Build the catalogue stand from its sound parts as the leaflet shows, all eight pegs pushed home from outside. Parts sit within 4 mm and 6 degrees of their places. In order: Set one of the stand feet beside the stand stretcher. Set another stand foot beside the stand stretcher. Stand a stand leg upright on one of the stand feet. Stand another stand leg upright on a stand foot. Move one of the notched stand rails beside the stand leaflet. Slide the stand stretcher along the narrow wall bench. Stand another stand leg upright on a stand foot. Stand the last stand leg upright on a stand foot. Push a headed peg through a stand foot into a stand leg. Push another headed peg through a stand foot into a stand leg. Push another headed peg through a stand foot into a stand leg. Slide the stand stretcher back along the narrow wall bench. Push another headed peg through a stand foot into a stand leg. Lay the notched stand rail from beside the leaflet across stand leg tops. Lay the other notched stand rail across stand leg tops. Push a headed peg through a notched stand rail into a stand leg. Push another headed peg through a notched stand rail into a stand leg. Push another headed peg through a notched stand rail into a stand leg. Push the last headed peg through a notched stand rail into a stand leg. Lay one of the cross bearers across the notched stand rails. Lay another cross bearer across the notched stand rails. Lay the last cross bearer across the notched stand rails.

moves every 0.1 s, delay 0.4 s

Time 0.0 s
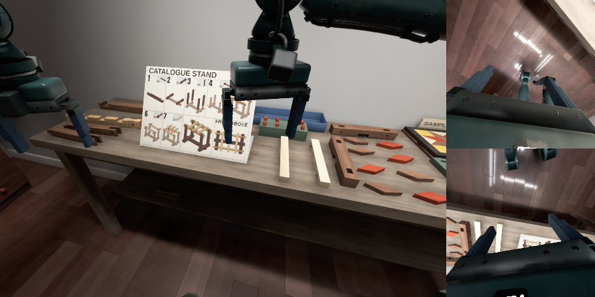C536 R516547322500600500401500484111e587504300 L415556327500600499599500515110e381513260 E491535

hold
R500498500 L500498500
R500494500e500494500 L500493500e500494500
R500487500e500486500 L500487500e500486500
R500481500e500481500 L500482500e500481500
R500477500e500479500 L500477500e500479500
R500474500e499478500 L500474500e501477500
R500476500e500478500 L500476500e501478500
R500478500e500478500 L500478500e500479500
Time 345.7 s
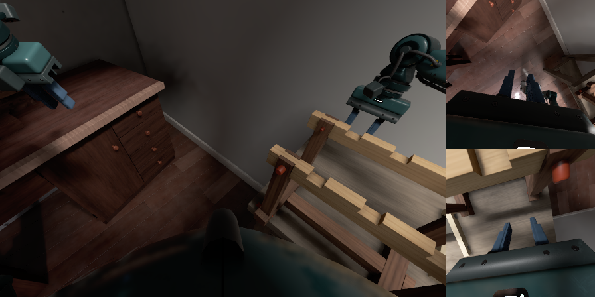C549 R586590339481597482430500571040e620543278 L412561334501597525600499499026e369532263 E500548

B476467501
B475466501
B474464501
B473463501
B473462501
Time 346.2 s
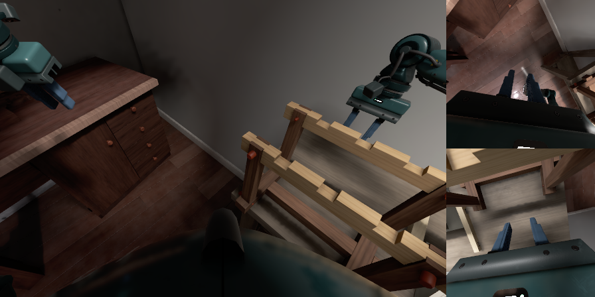C549 R586590339481596482430500571040e619543279 L412561334501597525600499499026e368532264 E500548

B473462501
B473463501
B473464501
B474465501
B476466501
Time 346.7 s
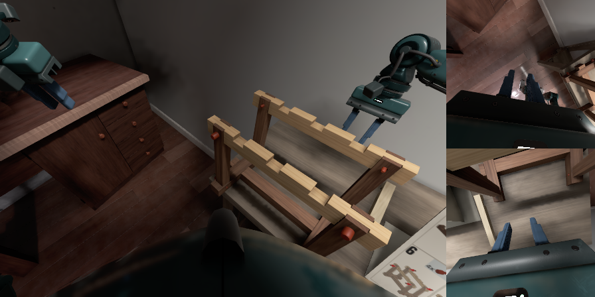C549 R586590339481597482430500571040e618543279 L412561334501597526600499499026e367532264 E500548

B477468501
B479472501
B481474501
B484478500
B487482500
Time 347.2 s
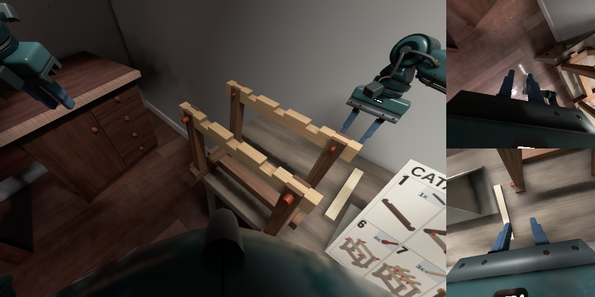C549 R586590339481596482430500571040e619543279 L412561334501597526600499499026e368532264 E500548

B490486500
B493489501
B495493501
hold
hold
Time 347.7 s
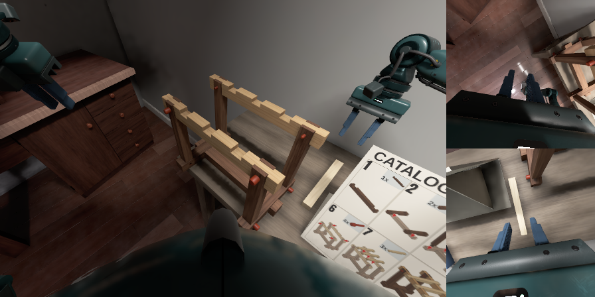C549 R586590339481596482430500571040e620543278 L412561334501597526600499499026e368532263 E500548

hold
hold
hold
hold
hold
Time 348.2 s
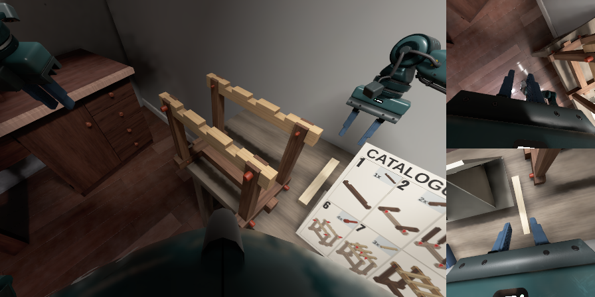C549 R586590339481597482430500571040e621543278 L412561334501597525600499499026e370532262 E500548

R497501505499501499500
R492502512498502498500
R485504523497503496500
R480505532496504494500
R475506540495505491500
R474505544496505489500
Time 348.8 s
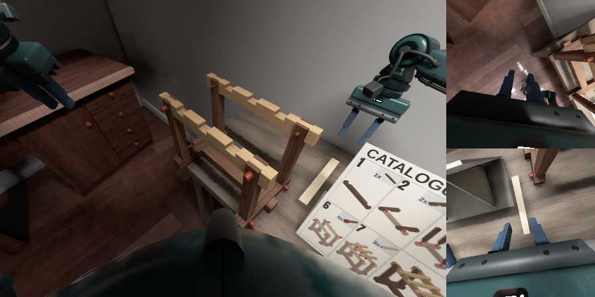C549 R586590340481596481430500572040e620543279 L412561334501597525600499499026e369532263 E500548

R477500543499505485500
R482493538503504482500
R489485526507501479500
R498477514511498477500
R507471500514496477500
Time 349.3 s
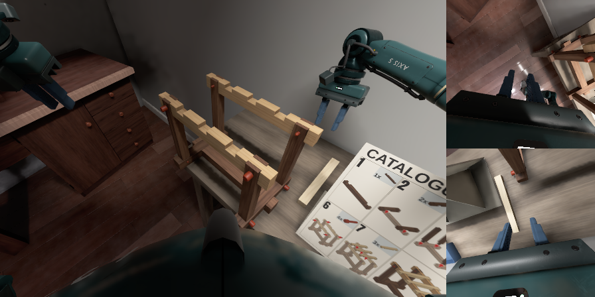C549 R576593355490596475436513576040e599543299 L412561334501597525600499499026e369532262 E500548

R513469488514495478500
R519470478514494482500e537473479
R524473472513493486500e542474472
R529483466509493493500e545486467
R531495465504493500500
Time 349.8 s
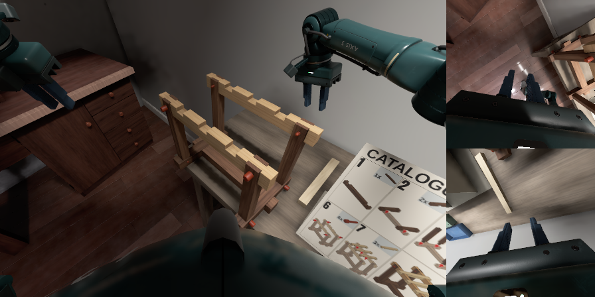C549 R570586369525596485446526580040e586535306 L412561334501597525600499499026e370532262 E500548

R529512467499495508500
R524528470494496516500
R516542475490498521500
R508550481489499522500
R499554486489499522500
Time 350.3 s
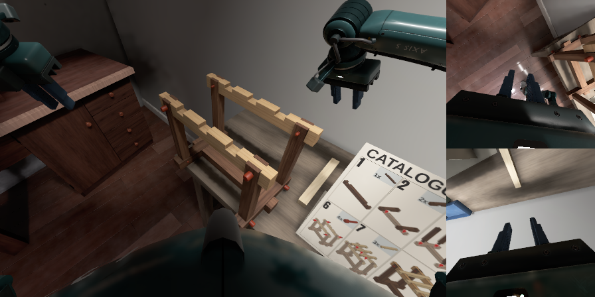C549 R584573354548587513441520578040e608526291 L412561334501597525600499499026e369532262 E500548

R492555489488499522500
R488555492489499521500
R487552494491500518500
R489544496493500514500
R492535497495500510500
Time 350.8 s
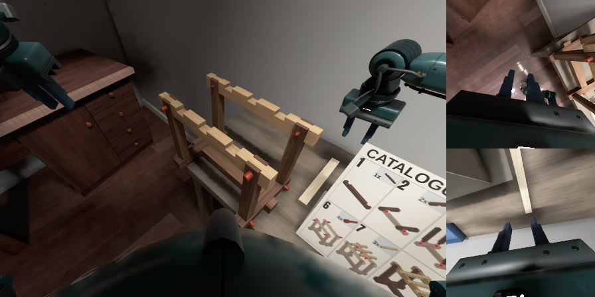C549 R591595341513599500433509573040e621536277 L412561334501597525600499499026e369532262 E500548

R496522499497500505500
R499512500499500502500
R499504500
hold
hold
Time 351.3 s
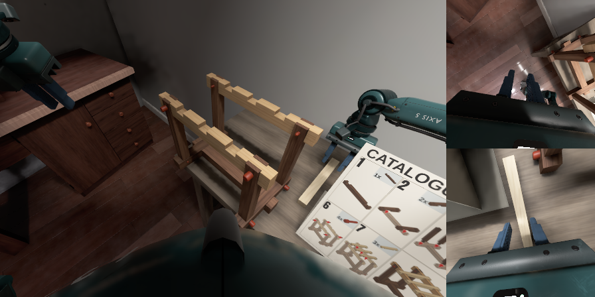C549 R585621338483597483430500572040e619548279 L412561334501597525600499499026e369532262 E500548

hold
hold
hold
R501500500
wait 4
Re499492503
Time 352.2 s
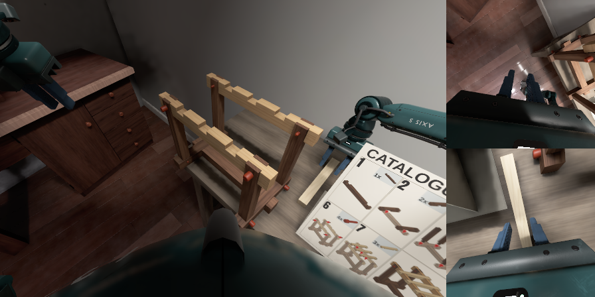C549 R585624338481597482430500572040e618549280 L412561334501597525600499499026e369532262 E500548

Re498485506
Re498484505
Re498486504
Re497486505
R501500500
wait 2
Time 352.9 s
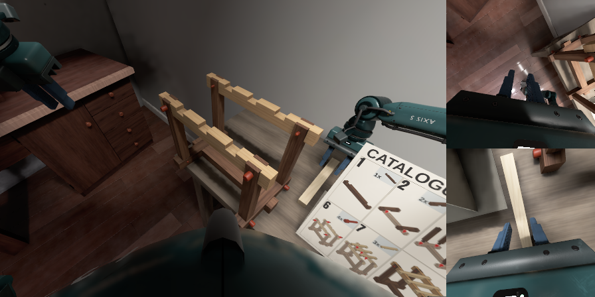C549 R585624338481596482430500572040e618544281 L412561334501597525600499499026e369532262 E500548

hold
R500504500
R500510500
R499516500
R499520500
R500519500
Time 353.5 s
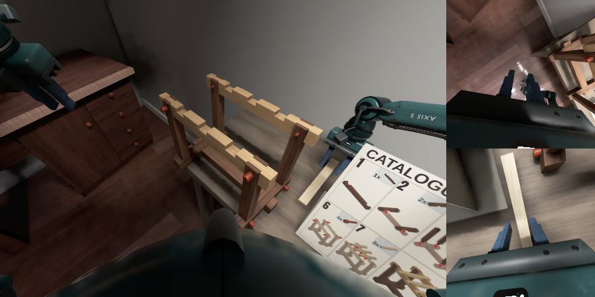C549 R585625338481596482430500572040e617541283 L412562334501597525600499499026e369533262 E500548

R500517500
R500512500
R500508500
R500504500
hold
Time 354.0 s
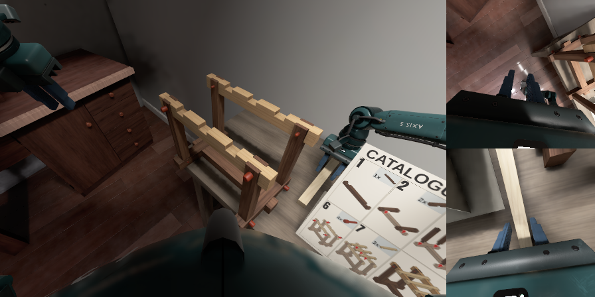C549 R585633338481596482430500572040e615545284 L412562334501597525600499499026e369533262 E500548

hold
R500500500
hold
hold
R500500500500500500461
hold
